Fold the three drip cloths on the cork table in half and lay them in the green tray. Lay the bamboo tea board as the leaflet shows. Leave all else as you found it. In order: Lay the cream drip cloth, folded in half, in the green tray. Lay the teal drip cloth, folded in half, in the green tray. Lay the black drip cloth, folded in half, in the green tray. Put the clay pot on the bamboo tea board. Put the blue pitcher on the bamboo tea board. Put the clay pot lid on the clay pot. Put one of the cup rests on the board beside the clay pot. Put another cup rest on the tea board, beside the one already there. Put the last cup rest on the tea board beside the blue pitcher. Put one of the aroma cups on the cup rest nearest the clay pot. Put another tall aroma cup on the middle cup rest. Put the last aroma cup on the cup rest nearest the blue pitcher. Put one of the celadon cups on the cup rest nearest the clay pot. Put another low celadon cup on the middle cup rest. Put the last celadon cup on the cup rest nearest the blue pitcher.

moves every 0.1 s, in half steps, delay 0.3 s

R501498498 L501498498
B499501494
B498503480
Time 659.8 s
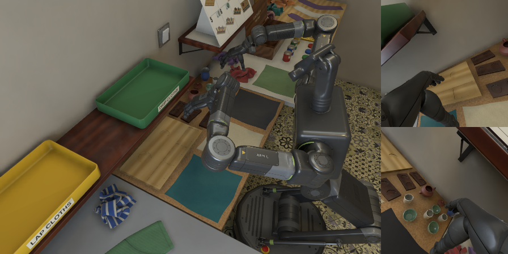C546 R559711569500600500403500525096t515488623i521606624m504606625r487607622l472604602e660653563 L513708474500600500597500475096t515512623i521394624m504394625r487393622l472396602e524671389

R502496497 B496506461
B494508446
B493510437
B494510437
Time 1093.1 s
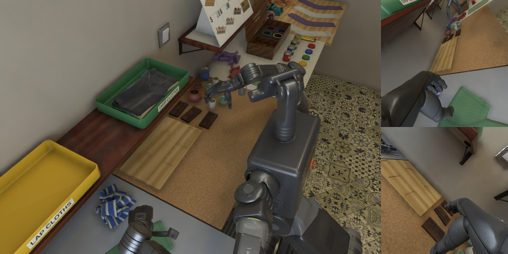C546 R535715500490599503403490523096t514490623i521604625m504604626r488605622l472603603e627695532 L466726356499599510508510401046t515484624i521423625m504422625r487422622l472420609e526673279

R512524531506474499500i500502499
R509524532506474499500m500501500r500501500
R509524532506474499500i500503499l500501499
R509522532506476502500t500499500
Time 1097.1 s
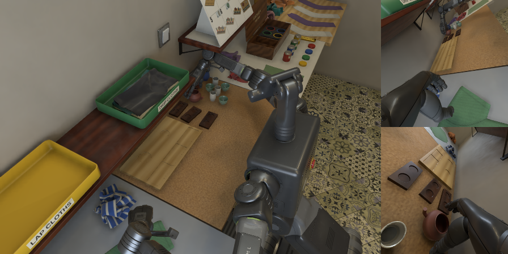C546 R507743558487598511437500423096t515488623i521606624m504606626r488606622l472605602e589705532 L466726356499599510508510401046t515484624i521423625m504422625r487422622l472420609e526673279

R502518497500496500500i500503499m500499500r500498500l500499500
R502516497
R502512497i500503499m500499500l500499500
R502510497500498500500
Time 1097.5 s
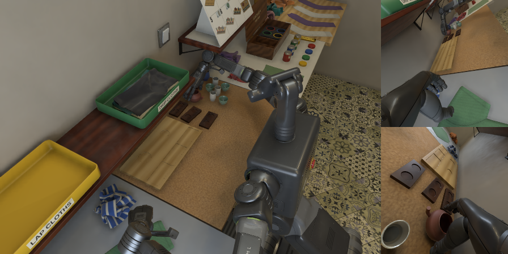C546 R507747557487599511438500422096t515490624i521600626m504605625r488605622l472603603e589707531 L466726356499599510508510401046t515484624i521423625m504422625r487422622l472420609e526673279

R502506497
hold
R501500498
hold
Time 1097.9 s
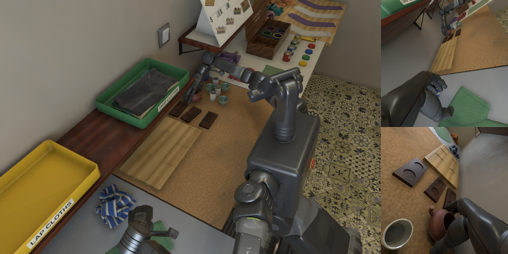C546 R507749557487599510439500421096t515490624i521601626m504604625r488604622l472602603e589708531 L466726356499599510508510401046t515484624i521423625m504422625r487422622l472420609e526673279

hold
hold
hold
R504496498
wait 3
Rt500502501i500501500m500498500r500498500l500499501
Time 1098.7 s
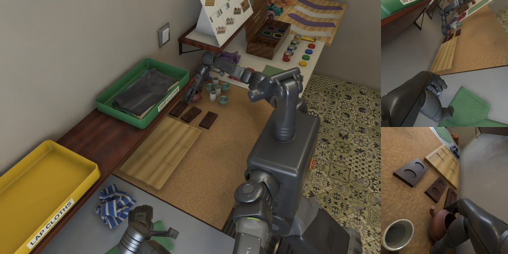C546 R508750556487599510439500420096t515490624i521601626m504604625r488604622l472602603e589708531 L466726356499599510508510401046t515484624i521423625m504422625r487422622l472420609e526673279

Rt500506501m500499500
Rt500504500m500498500r500499500l500498502
Rt500502500i500502499r500498500
Rt500506502i500498501m500497501
Rt500513503i500494501m500496500
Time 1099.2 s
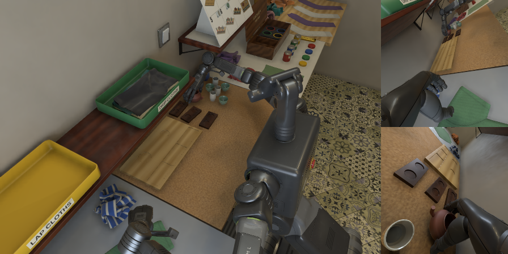C546 R508750556487599510439500421094t515493624i521601626m504602625r488602622l472601604e589708531 L466726356499599510508510401046t515484624i521423625m504422625r487422622l472420609e526673279

Rt500517502i500492502m500495500
hold
Rt500504500m500498500r500495500l501496502
Rt500505500i500495501m500498500
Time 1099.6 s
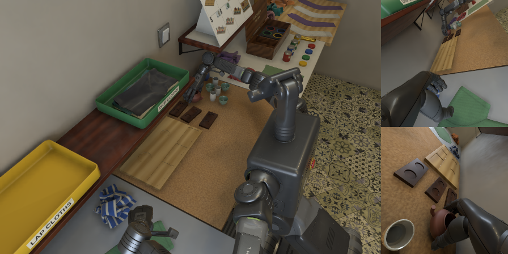C546 R508750557487599510439500421080t516502627i521597626m504599626r488600622l472600605e589708531 L466726356499599510508510401046t515484624i521423625m504422625r487422622l472420609e526673279

hold
Rt500507499i500494500m500497500r500498500l500498501
hold
Rt500508499m500497500r500498500
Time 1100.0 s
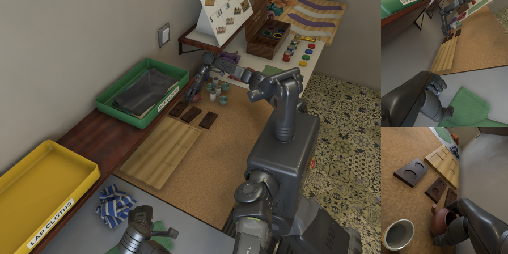C546 R508750556487599510439500421073t516508627i521595627m504596625r488596622l473596606e589708531 L466726356499599510508510401046t515484624i521423625m504422625r487422622l472420609e526673279

Rt500510499i500494500m500495500r500497500l500498501
Ri500493500r500496500l500497501
Rt501511499m500494500l500497501
Rt501512499i499492500m500494500r500497500l500497501
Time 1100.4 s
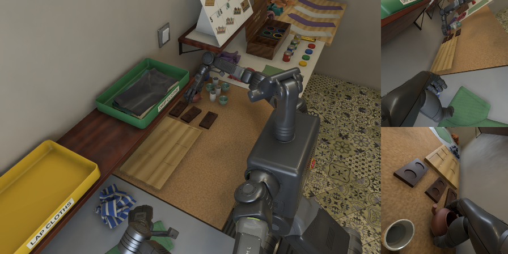C546 R508750557487599510439500421071t516508626i521594626m504595625r488594622l472595607e589708531 L466726356499599510508510401046t515484624i521423625m504422625r487422622l472420609e526673279

Rt501513499m500494500r499497500
Rt500514499i499491500m500493500r500497500l500498501
Rr500498500l500498501
hold
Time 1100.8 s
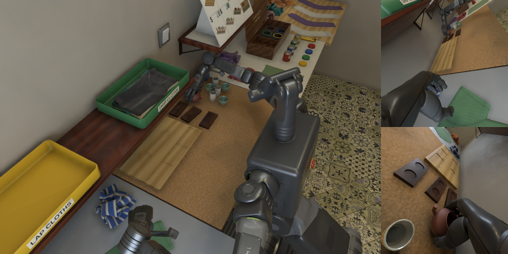C546 R508750556487599510439500421070t516508625i521592626m504594625r488590622l472591608e589708531 L466726356499599510508510401046t515484624i521423625m504422625r487422622l472420609e526673279

Rt500512499i500494500
Rt500510500m500495500r500499500
Rt500509500i500495501m500496500
Rt500507500i500496501
Rt500505500i500497500m500497500
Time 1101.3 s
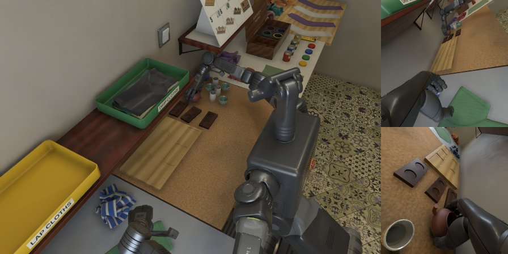C546 R508750556487599510439500421070t516507625i521592625m504593625r488589622l472589609e589708531 L466726356499599510508510401046t515484624i521423625m504422625r487422622l472420609e526673279

Rt500508500
Rt500512500i499495500m500496500
Rt500511500
Rt500515499i499493500m501495499
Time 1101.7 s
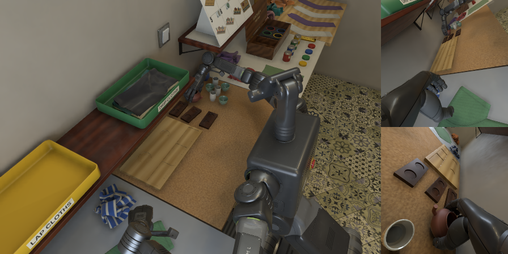C546 R508750557487599510439500421071t516506625i521592626m504593625r488589622l472589609e589708531 L466726356499599510508510401046t515484624i521423625m504422625r487422622l472420609e526673279

Rt500516499i500492501
Rt500517499i500491501m501494500l500499500
Rm500493500
hold
Ri499491500
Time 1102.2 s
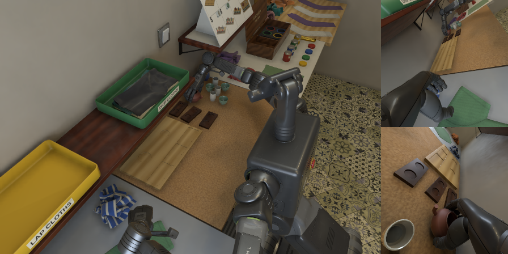C546 R508750557487599510439500421069t516508625i521592625m504593625r488589622l472589609e589708531 L466726356499599510508510401046t515484624i521423625m504422625r487422622l472420609e526673279

hold
hold
R505484496499500502500
R509474492496502505500
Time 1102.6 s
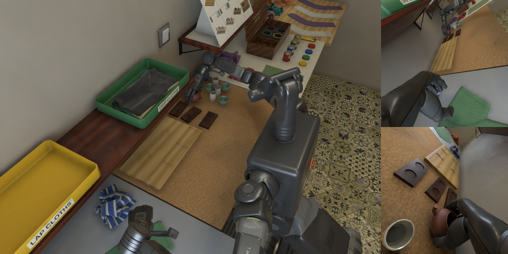C546 R508750557487599510439500421069t516508625i521592626m504593625r488589622l472588609e589708531 L466726356499599510508510401046t515484624i521423625m504422625r487422622l472420609e526673279

R512468481495508506500
R513474470494514505500
R508480456495520504500
R503486450495522504500e552502504
